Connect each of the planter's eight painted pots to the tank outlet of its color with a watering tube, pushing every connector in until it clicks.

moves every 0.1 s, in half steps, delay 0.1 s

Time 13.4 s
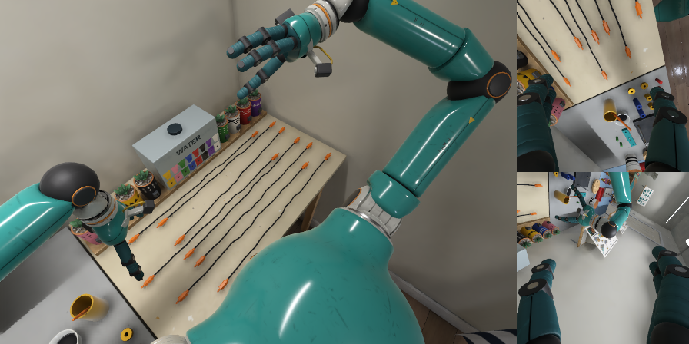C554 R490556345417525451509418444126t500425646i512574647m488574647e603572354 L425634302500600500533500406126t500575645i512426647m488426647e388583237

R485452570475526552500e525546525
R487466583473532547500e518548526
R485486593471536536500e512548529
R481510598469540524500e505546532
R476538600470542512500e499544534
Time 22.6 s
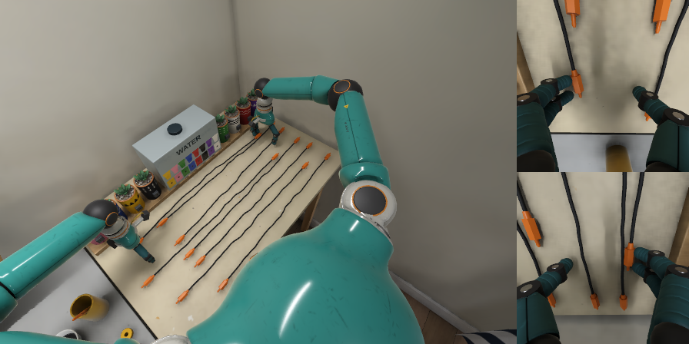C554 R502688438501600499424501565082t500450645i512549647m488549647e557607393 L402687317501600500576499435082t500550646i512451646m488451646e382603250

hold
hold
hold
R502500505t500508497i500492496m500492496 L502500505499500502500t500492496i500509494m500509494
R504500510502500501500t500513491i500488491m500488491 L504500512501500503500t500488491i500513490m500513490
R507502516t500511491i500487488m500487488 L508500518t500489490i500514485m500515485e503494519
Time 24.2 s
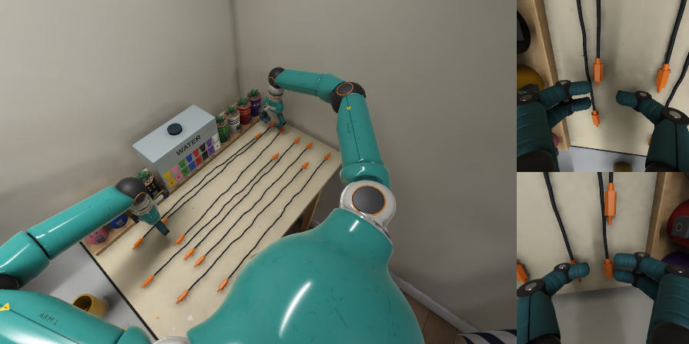C554 R510686456490599508425487565028t500476630i512521631m488521631e560610393 L411685338490599508575513435028t500523629i512479630m488479630e387603270

R493524523t500503499i500495499m500495499 L502524518t500500502i500499501m500499501
R492528514t500499501i500501501m500501501 L497528507t500498499i500502499m500502499
R493526506 L497526503t500501501i500498501m500498501
R497520503 L500522500m500498501
R500516500 L502516501i500498501m500498501
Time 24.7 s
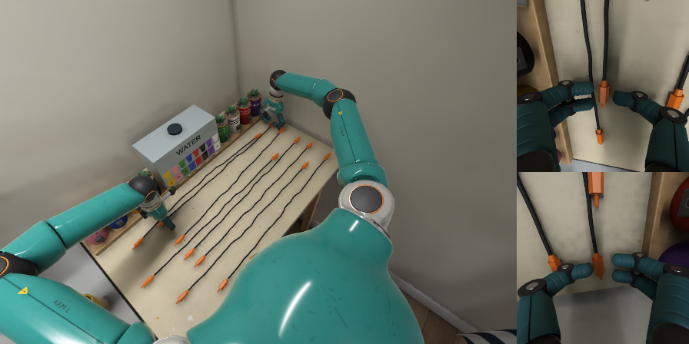C554 R510692462489599510425485564023t500479629i512519630m488519630e555616394 L413691343489599510575515436022t500520628i512481630m488481630e388606275

L500508500
R500502500
hold
hold
R499502497499492502500t500504500i500496500m500496500 L502502501500498500500t500495500i500504500m500504500
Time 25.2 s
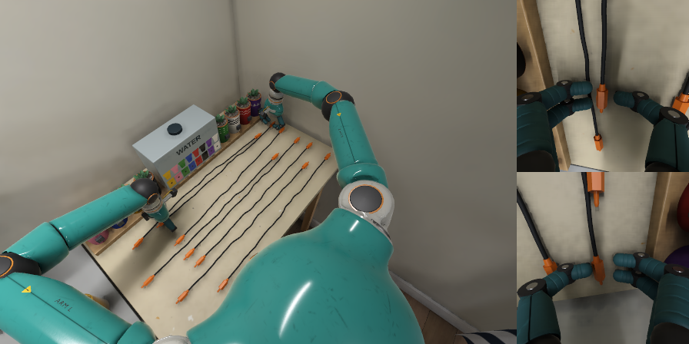C554 R510694462489599510425485564025t500479629i512520630m488520630e554617394 L413693343489599510575515436025t500522629i512480631m488480631e388608275

R498502495499484502500t500505500i500495500m500495500 L502504501500496500500t500494500i500505500m500505500
R500502496500488500500 Li500505500m500505500
Rt500503500i500495500m500495500 L501502498t500497500i500505500m500505500
Rt500502500i500495500m500495500 Lt500498500i500505500m500505500
Rt500503500i500495500m500495500 Lt500498500i500505500m500505500
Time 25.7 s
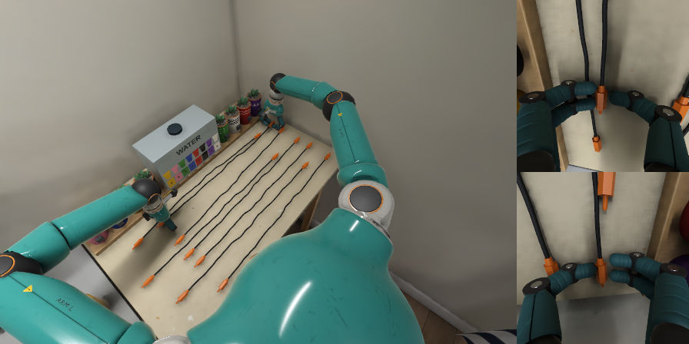C554 R509694461487599509420485558015t500483629i512515630m488515630e555617394 L413694343488599510576515437014t500516629i512485631m488485631e388608276

R501502503t500503500i500495500m500495500 Lt500497500i500505500m500505500
Rt500504500i500495500m500495500 Lt500496500i500505500m500500499
R500502500t500498500i500495500m500501500 Lt500501500i500505500m500499500
Ri500495500 Lt500498498i500502498m500504498
Rt500503498i500498498m500496498 Lt500497498i500503498
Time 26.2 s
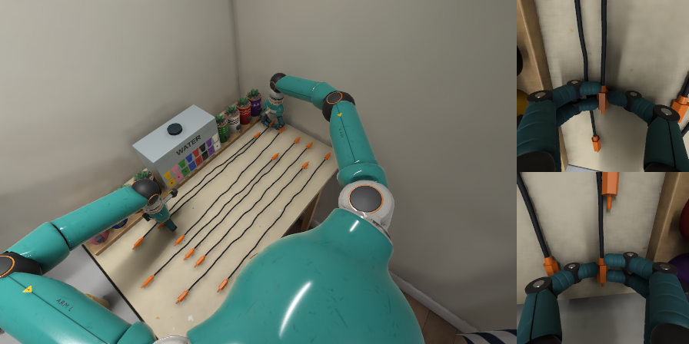C554 R509694461487599509420484558007t500486630i512509631m488511631e555617394 L413694343488599510576515437008t500514630i512490631m488487631e388608276

hold
R501498498t500505499i500500499m500496499 L500500500
R501488496 L502488501
R503472493i500498499 L507474498
R508456486500498500500t500504498i500497498m500495498 L515458495500502500500m500504499e502472494
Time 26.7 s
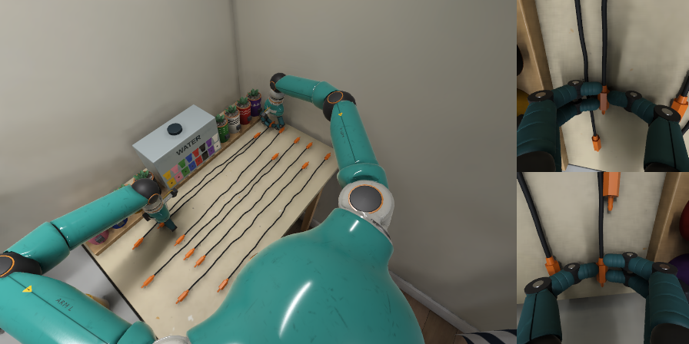C554 R510693461488599509420485558006t500486629i512509630m488511631e556617394 L413693343488599510576515437007t500514629i512491630m488489630e388608276

R518448477499494497500t500505498i500496498 L524448488498506499500t500496498i500503498e504464495
R534448464498488493500 L540448475494514498500
R550450451500482489500t500506497i500495498m500494497e565448483 L553450463491522496500t500494497i500504498m500505497e501484496
R562454441498478488500 L561454453486528497500
R564456437498476488500t500507496i500494497m500493496 L564456452486532497500t500493497i500505498m500506497
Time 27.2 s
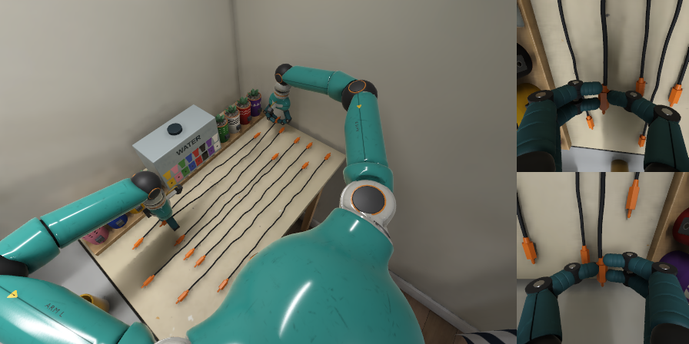C554 R517680452492599508415489551006t500486630i512508631m488510631e568605392 L422680337491599507569512429006t500514629i512491630m488490631e389600273

R555464436499474487500 L560462457486534497500e513464505
R536466437499472487500t500508495i500493496m500492495 L550468466488534497500t500492496i500506497m500507496e514466508
R505476439497470490500e527482485 L533478481491536496500e510484506
R475484445498468493500e505484493 L516486498493536497500t500492495i500507496m500508496
R445496448500464496500t500510495i500492496m500491495e481490505 L497496514496536499500
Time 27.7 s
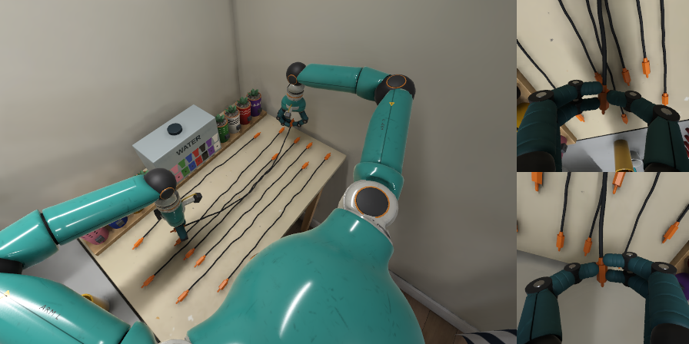C554 R528671435500600507404498528006t500486630i512508631m488510631e585598385 L437670327494600499543502410006t500513630i512491631m488489631e391594274

R425504451498462499500 L486504525498538499500t500491494m500509495
R413506453498462499500t500511494i500492495m500490495 L480506529501538498500
R411508452498464499500 L477508530501536498500t500490493i500508495m500510494
R411508452497464501500t500511493i500491494m500489494 L477508532501536498500
R413508453497464501500e437498514 L477508532501536498500
